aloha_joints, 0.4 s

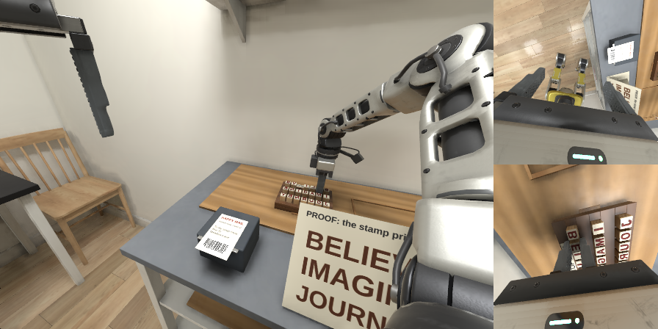R joints -24 130 -23 80 -34 58 123, 361 -580 58, 0 0 -100, -49 87 0, 17. L joints 128 10 -76 77 -55 115 -100, 341 6 357, 0 0 -100, 0 -100 0, 110. Torso joints 311. Base. Camera 112 -57 396, 71 -56 -43, -62 -78 0
[2.233, 0.170, -1.319, 1.336, -0.956, 2.015, -1.746, 1.00, -0.422, 2.274, -0.409, 1.391, -0.596, 1.004, 2.151, 0.15, 0.311, 0.000, 0.000, 0.000]

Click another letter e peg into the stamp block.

[2.233, 0.165, -1.321, 1.329, -0.958, 2.016, -1.749, 1.00, -0.452, 2.260, -0.396, 1.382, -0.598, 0.988, 2.150, 0.08, 0.310, 0.000, 0.000, 0.000]
